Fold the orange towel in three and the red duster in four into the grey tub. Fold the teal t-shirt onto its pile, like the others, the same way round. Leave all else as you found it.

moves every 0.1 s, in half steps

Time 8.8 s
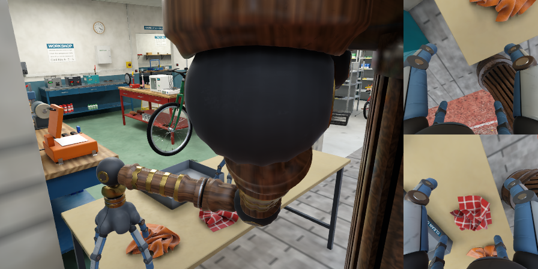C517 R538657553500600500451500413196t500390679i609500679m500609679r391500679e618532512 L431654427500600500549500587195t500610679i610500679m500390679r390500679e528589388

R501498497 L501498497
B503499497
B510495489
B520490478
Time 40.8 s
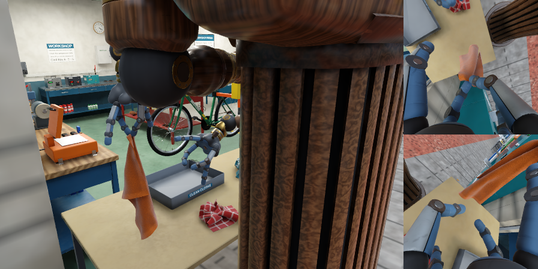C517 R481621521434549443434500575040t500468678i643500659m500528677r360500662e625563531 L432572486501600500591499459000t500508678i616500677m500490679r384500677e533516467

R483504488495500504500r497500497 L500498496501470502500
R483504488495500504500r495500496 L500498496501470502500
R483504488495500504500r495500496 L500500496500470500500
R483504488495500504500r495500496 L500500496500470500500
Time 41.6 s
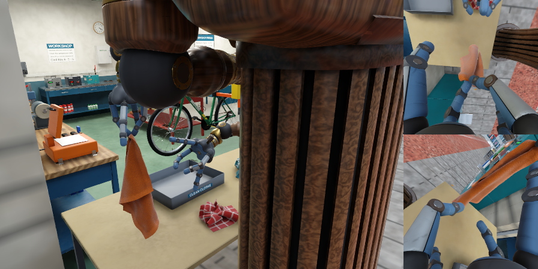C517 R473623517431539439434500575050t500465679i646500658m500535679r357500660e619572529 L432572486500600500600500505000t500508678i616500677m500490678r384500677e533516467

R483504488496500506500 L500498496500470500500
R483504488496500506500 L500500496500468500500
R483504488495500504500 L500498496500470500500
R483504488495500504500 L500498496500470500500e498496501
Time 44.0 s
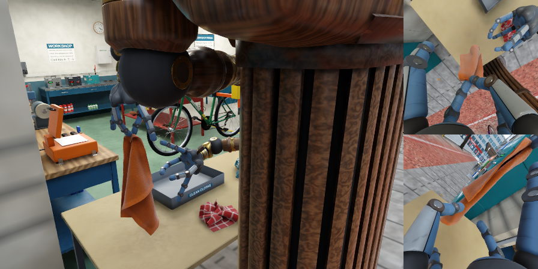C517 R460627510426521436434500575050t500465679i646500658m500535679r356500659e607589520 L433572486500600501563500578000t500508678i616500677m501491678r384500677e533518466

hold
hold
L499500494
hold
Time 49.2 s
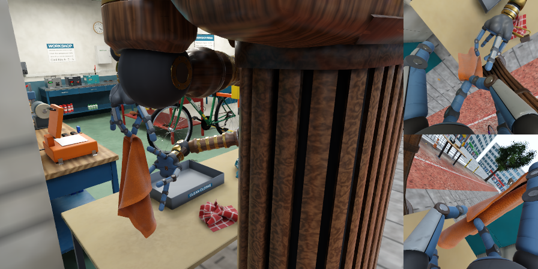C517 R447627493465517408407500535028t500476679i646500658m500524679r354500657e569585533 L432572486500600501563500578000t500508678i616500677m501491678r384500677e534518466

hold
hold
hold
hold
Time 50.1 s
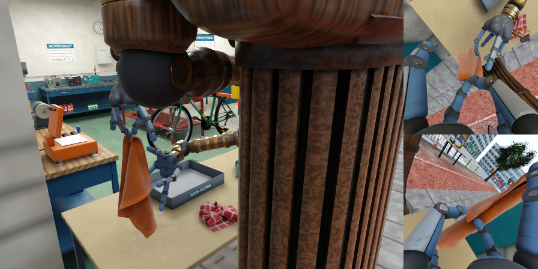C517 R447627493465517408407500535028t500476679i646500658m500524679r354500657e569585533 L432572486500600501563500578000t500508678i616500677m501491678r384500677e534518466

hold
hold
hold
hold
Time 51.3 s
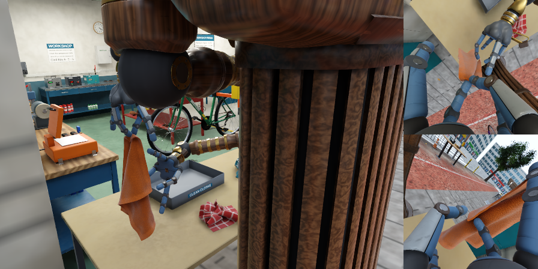C517 R448627488465517408407500536028t500476679i646500658m500524679r354500657e571587532 L432572486500600501563500578000t500508678i616500677m501491678r384500677e534518466

hold
hold
hold
hold
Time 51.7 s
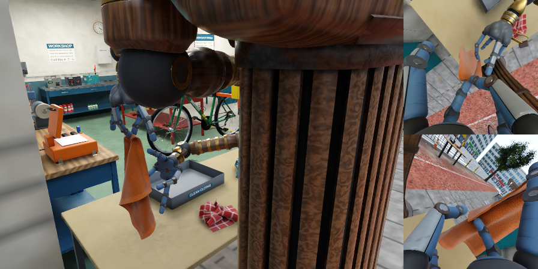C517 R448627488465517408407500535028t500476679i646500658m500524679r354500657e571587532 L432572486500600501563500578000t500508678i616500677m501491678r384500677e534518466

hold
hold
hold
hold
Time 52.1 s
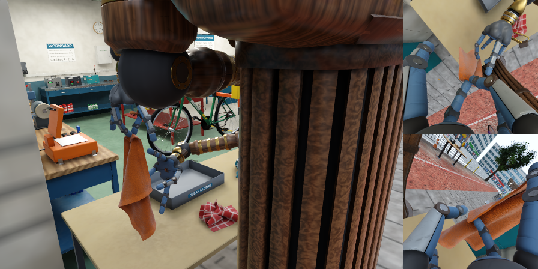C517 R448627488465517408407500535028t500476679i646500658m500524679r354500657e571587532 L432572486500600501563500578000t500508678i616500677m501491678r384500677e534518466

hold
hold
hold
hold
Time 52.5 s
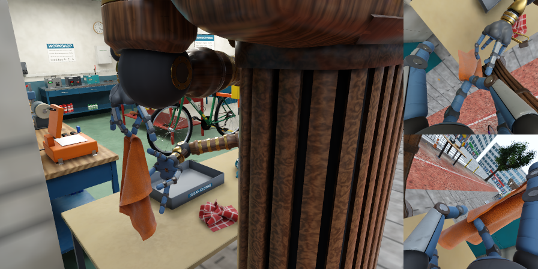C517 R448627488465517408407500535028t500476679i646500658m500524679r354500657e571587532 L432572486500600501563500578000t500508678i616500677m501491678r384500677e534518466

hold
Rt500504500m500497500
Rt500505500m500495500
Rt500505500m500495500
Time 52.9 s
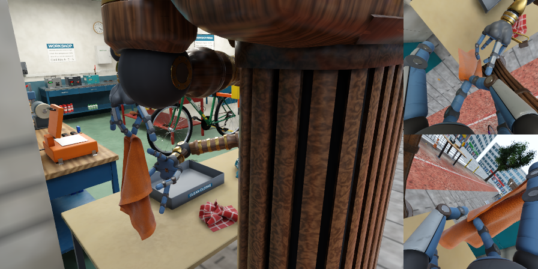C517 R448627488465517408407500535021t500480679i646500658m500521679r354500657e571587532 L432572486500600501563500578000t500508678i616500677m501491678r384500677e534518466

Rt500505500m500495500
Rt500505500m500495500
Rt500505500m500494500
Rt500506500m500494500
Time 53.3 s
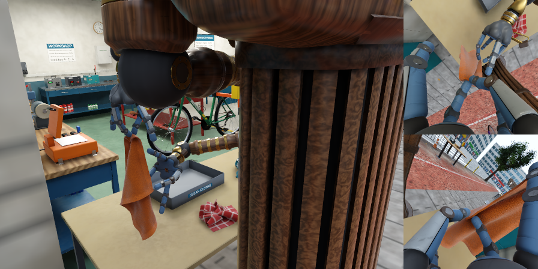C517 R448627488465517408407500535010t500486679i646500658m500515679r354500657e571587532 L432572486500600501563500578000t500508678i616500677m501491678r384500677e534518466

Rt500506500m500494500
Rt500506499m500494499
Rt500506499m500494499
Rt500506499m500492501
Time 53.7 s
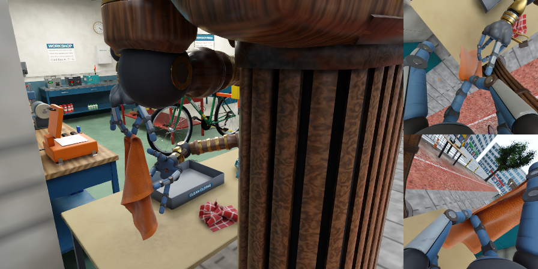C517 R448627488465517408407500535001t500491680i646500658m500511681r354500657e571587532 L432572486500600501563500578000t500508678i616500677m501491678r384500677e534518466

Rt500507500m500492501
Rt500507500m500490498
Rt500513492i497500502m500474487r504500503
Rt500525481i494500505m500457471r507500506
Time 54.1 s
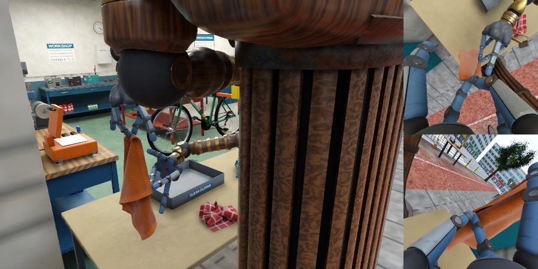C517 R448627488465517408407500535000t500495681i644500659m500508683r356500659e571587532 L432572486500600501563500578000t500508678i616500677m501491678r384500677e534518466

Rt500532474i492500506m500447459r508500506
Ri492500506r508500506
Rt500531477i492500506r508500506
Ri492500505r508500505
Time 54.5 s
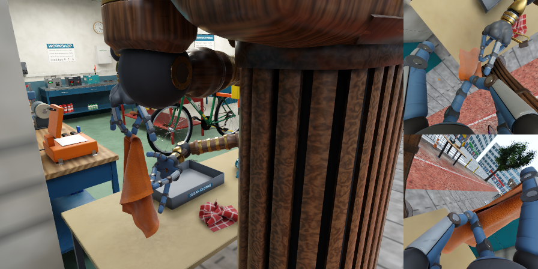C517 R448627488465517408407500535000t500495679i635500666m500507683r366500666e571587532 L432572486500600501563500578000t500508678i616500677m501491678r384500677e534518466

Ri492500505r508500505
Ri492500505r508500505
Ri492500505r508500504
Ri492500505r507500504
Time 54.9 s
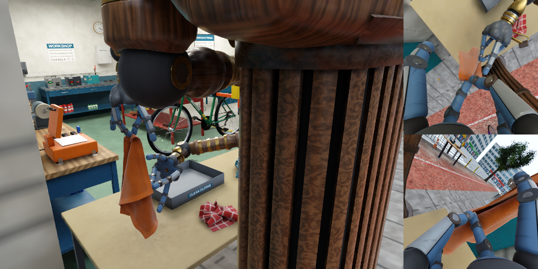C517 R448627488465517408407500535000t500495679i625500672m500507683r376500672e571587532 L432572486500600501563500578000t500508678i616500677m501491678r384500677e534518466

Ri491500504r507500504
Ri492500504
Rr505500503
Rr505500502
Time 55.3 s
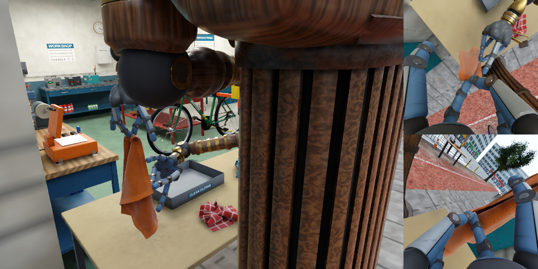C517 R448627488465517408407500535000t500495679i616500677m500507683r382500676e571587532 L432572486500600501563500578000t500508678i616500677m501491678r384500677e534518466

hold
Rr502500501
hold
hold
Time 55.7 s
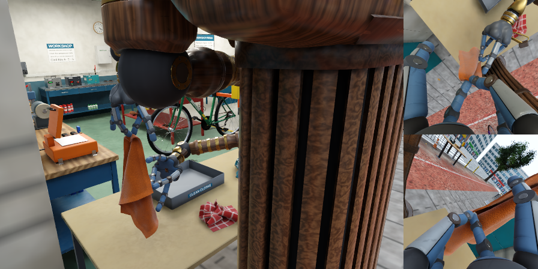C517 R448627488465517408407500535000t500495679i616500677m500507683r384500677e571587532 L432572486500600501563500578000t500508678i616500677m501491678r384500677e534518466

hold
hold
hold
hold
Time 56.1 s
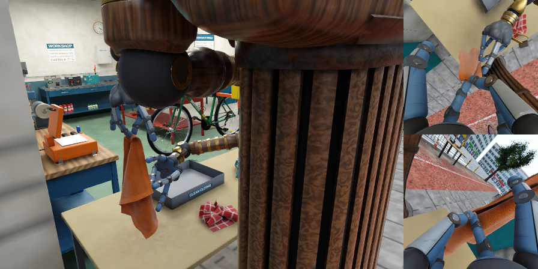C517 R448627488465517408407500535000t500495679i616500677m500507683r385500677e571587532 L432572486500600501563500578000t500508678i616500677m501491678r384500677e534518466

hold
hold
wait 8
R505498506
R510496515
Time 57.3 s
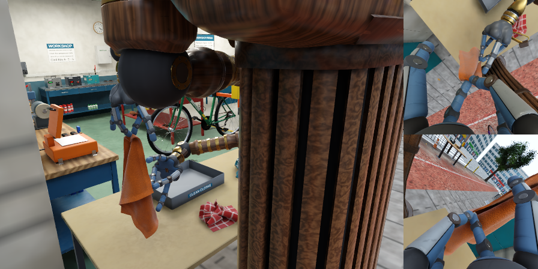C517 R449627489465517408407500535000t500495679i616500677m500507683r385500677e572587532 L432572486500600501563500578000t500508678i616500677m501491678r384500677e534518466

R513494527
R519492533e502484513
R519492533
R516494528
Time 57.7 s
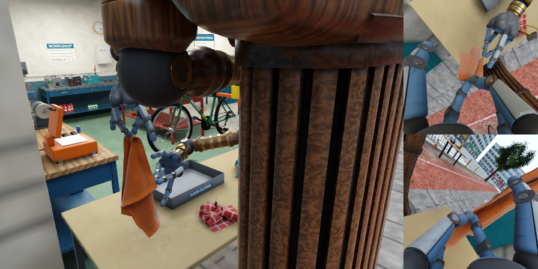C517 R452626496465517408407500536000t500495679i616500677m500507683r385500677e574584534 L433572486500600501563500578000t500508678i616500677m501491678r384500677e534518466

R512494521
R509494513
hold
Rt500499499i503500499m500496498r497500499
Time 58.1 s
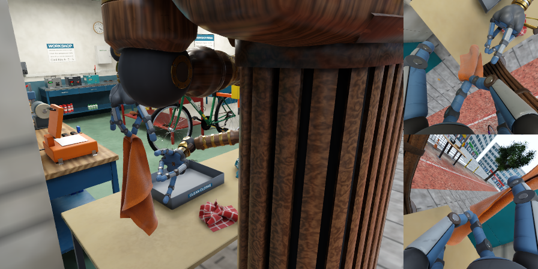C517 R454625500465517408407500536000t500495679i616500677m500507683r385500677e575584534 L433572486500600501563500578000t500508678i616500677m501491678r384500677e534518466

Rt500498499i514500492m500499496r485500492
R501500497i520500488m500500496r479500488
Rt500504497i519500488m500494493r481500488
Rt500506497i498500501m500490493r502500501
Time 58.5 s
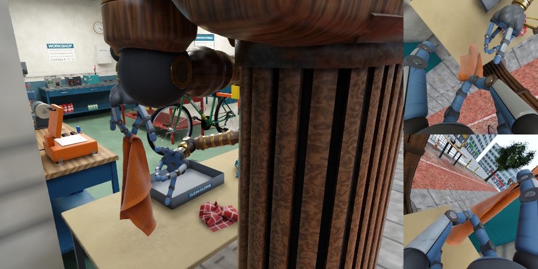C517 R454625500465517408407500535000t500493678i634500667m500510680r366500667e575584534 L432572486500600501563500578000t500508678i616500677m501491678r384500677e534518466

Rt500502499i493500505m500493496r507500505
Ri494500504r507500504
Rt500501499r501500500
Ri502500499m500494496r498500499
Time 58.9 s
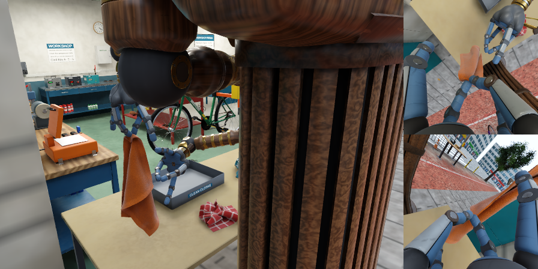C517 R454625500465517408407500535000t500494678i628500670m500509680r372500671e575584534 L432572486500600501563500578000t500508678i616500677m501491678r384500677e534518466

Ri502500499r497500498
Ri502500499r498500499
Rt500501499i501500499r499500499
hold
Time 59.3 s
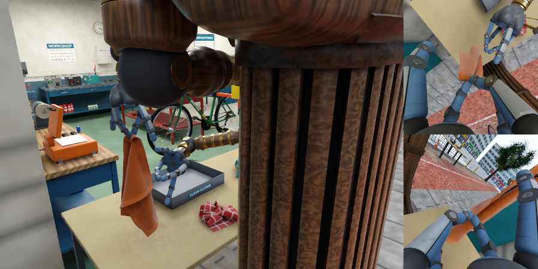C517 R454625500465517408407500535000t500494678i631500669m500510680r370500669e575584534 L432572486500600501563500578000t500508678i616500677m501491678r384500677e534518466

hold
hold
Rt500501499
Rm500495497
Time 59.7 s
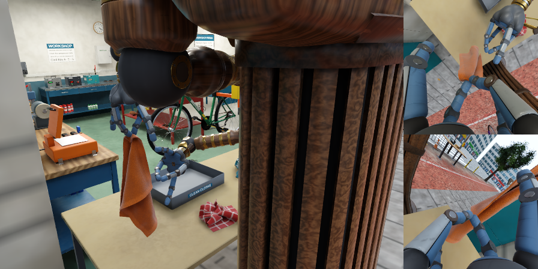C517 R454625500465517408407500535000t500493678i631500669m500509680r369500669e575584534 L432572486500600501563500578000t500508678i616500677m501491678r384500677e534518466

hold
hold
hold
hold
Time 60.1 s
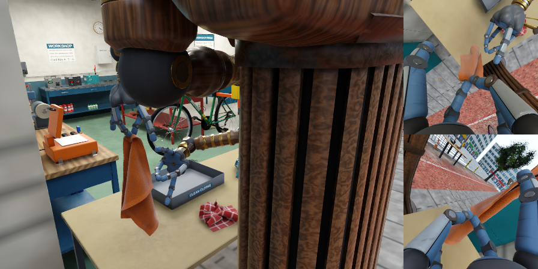C517 R454625500465517408407500535000t500493677i631500669m500509679r369500669e575584534 L432572486500600501563500578000t500508678i616500677m501491678r384500677e534518466

Rt500501499
hold
hold
hold
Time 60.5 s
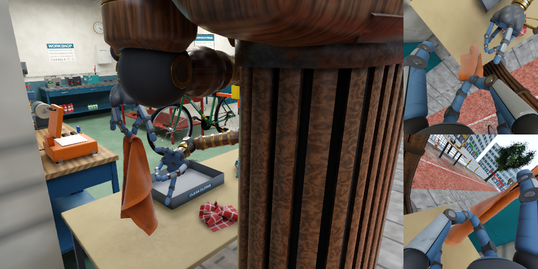C517 R454625500465517408407500535000t500493677i631500669m500509679r369500669e575584534 L432572486500600501563500578000t500508678i616500677m501491678r384500677e534518466

hold
hold
hold
hold
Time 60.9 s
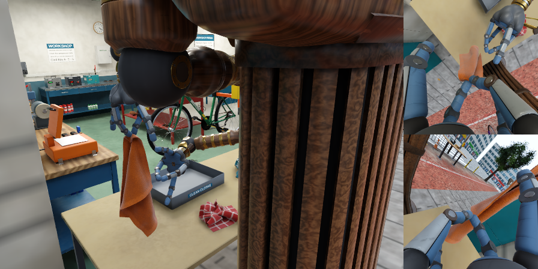C517 R454625500465517408407500535000t500493677i631500669m500509679r369500669e575584534 L432572486500600501563500578000t500508678i616500677m501491678r384500677e534518466

hold
Rt500500499
hold
Rt500501500
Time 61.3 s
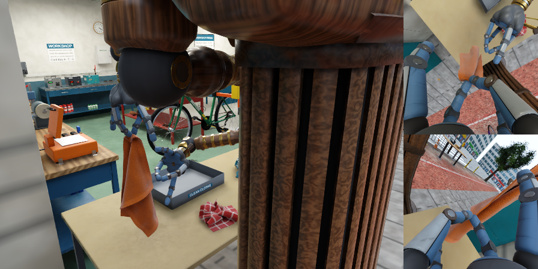C517 R454625500465517408407500535000t500492677i631500669m500509679r369500669e575584534 L432572486500600501563500578000t500508678i616500677m501491678r384500677e534518466

Rt500501500
hold
hold
hold
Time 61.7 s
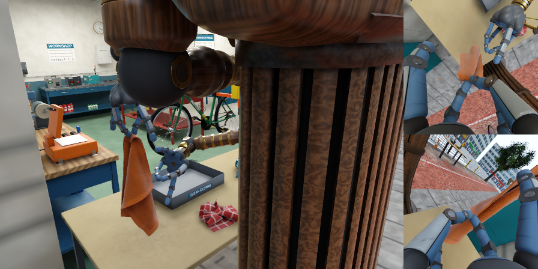C517 R454625500465517408407500535000t500492677i631500669m500509679r369500669e575584534 L432572486500600501563500578000t500508678i616500677m501491678r384500677e534518466

Rm500496498
hold
hold
hold
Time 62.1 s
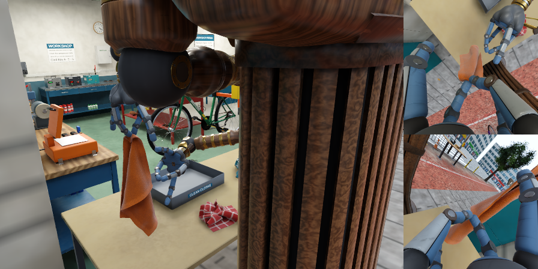C517 R454625500465517408407500535000t500492677i631500669m500509679r369500669e575584534 L432572486500600501563500578000t500508678i616500677m501491678r384500677e534518466

hold
hold
hold
R504498500502502499500e506508504 L500498496500508500500e499482503
R509500505502504499500t500495501i503500498m500503499r497500498e514508502 L500498496500518500500e501462502
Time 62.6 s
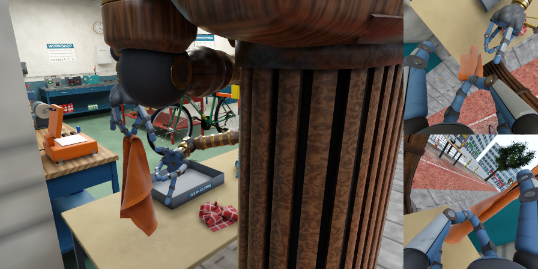C517 R455626500465518408407500536000t500492677i631500669m500509679r369500669e576584535 L432572486500600500564500576000t500508678i616500677m501491678r384500677e534516466

R515500508502506499500t500479502i509500494m500519501r491500494e520504499 L501496497500528500500
R519502511502508499500t500465504i512500491m500528500r486500490e524500495 L501496497500534500500e498488501
R519504511502508499500t500476500i512500491m500530501e526504494 L500500496500536500500
R517504512502508499500t500485499r493500494e524504495 L500498496500538500500
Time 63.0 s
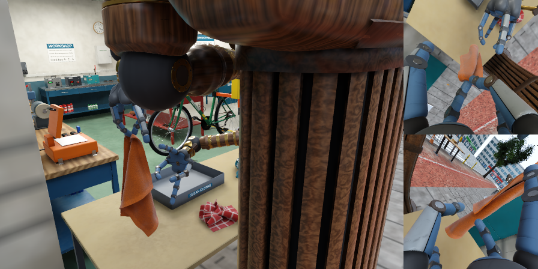C517 R458626503460519410409500541050t500463680i642500661m500532679r356500660e582585534 L433572486500600500581500558000t500508678i616500677m501491678r384500677e534512466

R514506511502508499500m500510500r498500498e524502495 L498498496500538500500
R515506508502508499500t500498500m500503500 L498498496500536500500
R515506508502508499500r498500498 L500500496500536500500
R513506509502510499500m500499500 L500500496500538500500e496498502
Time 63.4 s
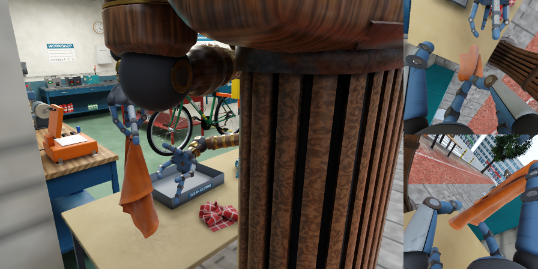C517 R461628506454520414412500547063t500459679i646500658m500542679r357500660e588586532 L432572486500600500595500533000t500508678i616500677m501491678r384500677e534512466

R512506507502510499500t500501500 L500498496500538500500
R514506506502508499500 L500498496500536500500
R512508505502508499500t500501500m500499500 L500498496500536500500e496498502
R509508505502508499500 L499498498500536500500
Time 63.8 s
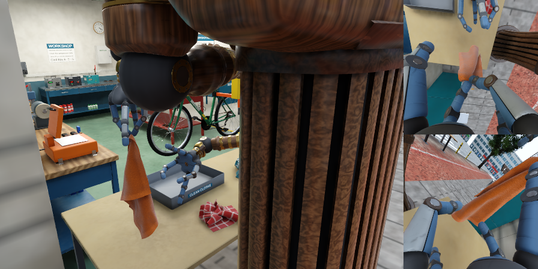C517 R464630509448521417415500553061t500460679i646500658m500541679r357500660e594587529 L433572486500600500600500504000t500508678i616500677m501491678r384500677e534511466

R509508505504508498500 L499500498500538500500
R508508503504508498500 L500500496500538500500e498496501
R507510501502508499500 L500498496500536500500
R504510500502508499500 L500498496500536500500
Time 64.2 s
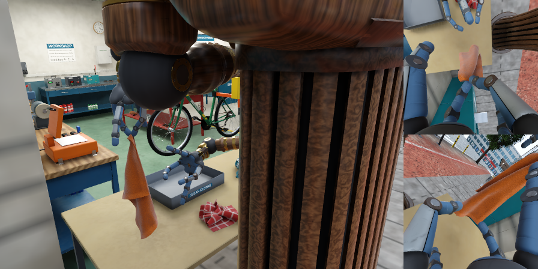C517 R466632510443523421419500558061t500460679i646500658m500540679r357500660e598588526 L432572486500600499597500475000t500508678i616500677m500491678r384500677e534510466

R502508499502510499500 L500498496500538500500
R501508497502508499500 L500498496500538500500e500492500
R501510497502506499500 L500498496500536500500
R501512497501506497500 L501498497500536500500m500539467
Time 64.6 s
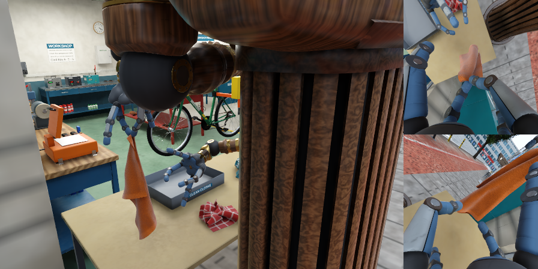C517 R466635511439524425422500563061t500460679i646500658m500540679r357500660e601590524 L433572486500600499586500448000t500508678i616500677m500491678r384500677e534509466

R501512497501506497500 L498498496500536500500
R499512498502504499500e502500499 L498498496500536500500
R499512498504504498500 L500498496500538500500
R497514499504504498500 L500498496500538500500
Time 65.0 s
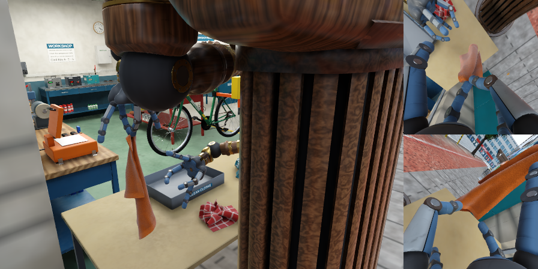C517 R466638511436526428425500566061t500460679i646500658m500540679r357500660e603590523 L432572486500600499567500426000t500508678i616500677m500491678r384500677e534509466

R496514497502504499500 L500498496500536500500e498494501
R498514496502506499500 L500498496500536500500
R496516497502506499500 L500500496500538500500
R495516498502504499500 L500500496500538500500
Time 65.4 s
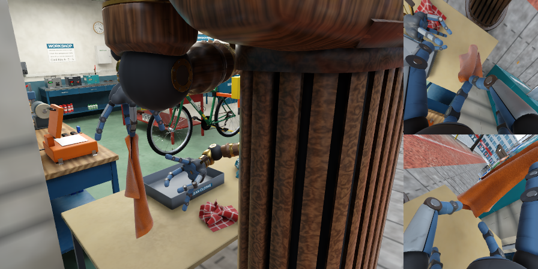C517 R465642511434527430428500569061t500460679i646500658m500540679r357500660e603591521 L432572486500600499543500410000t500507678i616500677m499492678r384500677e535508466

R495516498501504497500 L499498498500536500500
R495518498501506497500 L499498498500536500500e498492501
R494518496504506498500 L500498496500536500500
R494518496504506498500 L502498495500536500500
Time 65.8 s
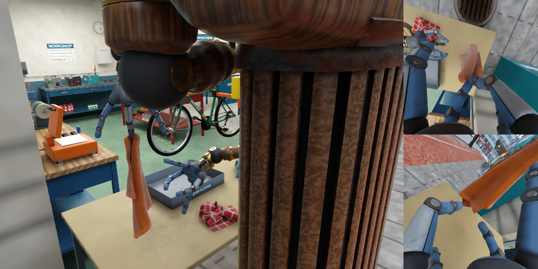C517 R463646512431529433430500572061t500460679i646500658m500540679r357500660e603593519 L432572486500600499516500401000t500507678i616500677m499492678r384500677e535506466

R494518496 L500498496500538500500
R492520497502504499500 L498500496502538499500t500474480m501536469
R491518495502506499500e496506500 L498500496502534499500e496492502
R493516495e496506502 L500500496500530500500
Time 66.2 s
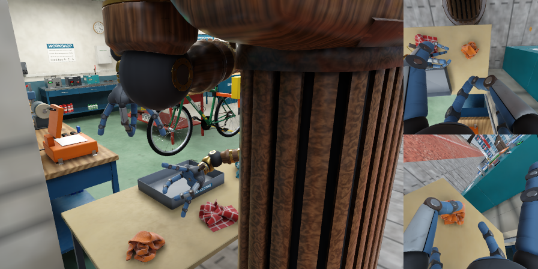C517 R462651511429530436433500574061t500460679i646500658m500540679r357500660e602594518 L432572486500600500487500401000t500506677i616500677m498494677r384500677e534505466

R494512496502504499500e495506498 L501498497500522500500
R496508495e494504496 L501498497500516500500
Re496502500 Lt500476482i496500502m502533472r504500502
Lt500482487i491500504m502525480r508500503
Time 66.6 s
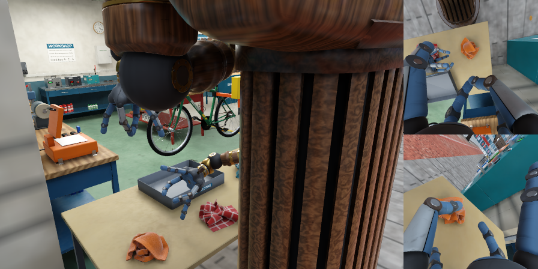C517 R461653511428531437434500575061t500460679i646500658m500540679r357500660e602595517 L433572486500600500474500403000t500506677i615500677m498494677r385500677e535505466

L498498496500500500500t500488491m501517487r509500504
Lt500495496i491500503m501508494r509500503
Lt500501499i493500502m501499499r507500502
Lt500502500i507500497m501498501r494500497
